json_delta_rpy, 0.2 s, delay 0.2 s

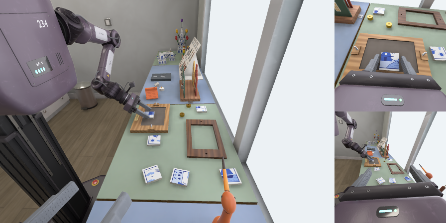R 364 -301 249, 33 94 -7, 91 -30 29, 110. L 338 256 36, 78 1 -63, 1 -100 -1, 62. Base. Camera 494 -423 482, -6 84 -54, 100 5 -4

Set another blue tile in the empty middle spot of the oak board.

{"left": {"position": {"x": 8.2, "y": 2.3, "z": 15.4}, "grip": 0.62}}
